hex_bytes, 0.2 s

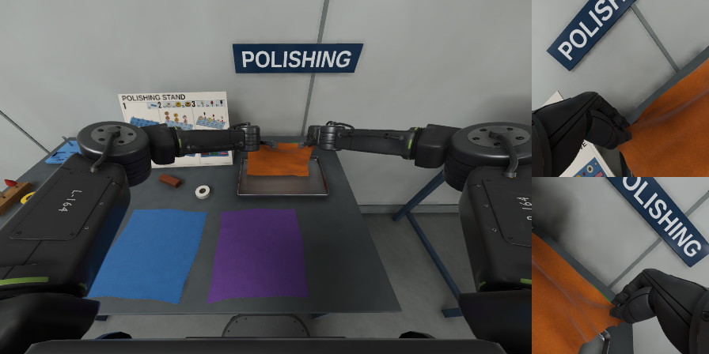R 174 438 574, 0 94 34, -1 -34 94, 0, tips 12 31 105, 18 43 106, 3 41 106, -11 38 102, -23 40 91. L -39 437 572, 0 94 35, 1 35 -94, 1, tips 13 -29 105, 18 -43 106, 3 -42 106, -11 -39 103, -24 -40 92. Base. Head 0 48. Camera 565, 0 75 67, 100 0 0

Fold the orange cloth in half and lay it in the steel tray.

8038037D8800800800FFF8008008008008008008008008008008008008008008007FE7FE7D77F07FF800FFF800800800800800800800800800800800800800800800800800800800800
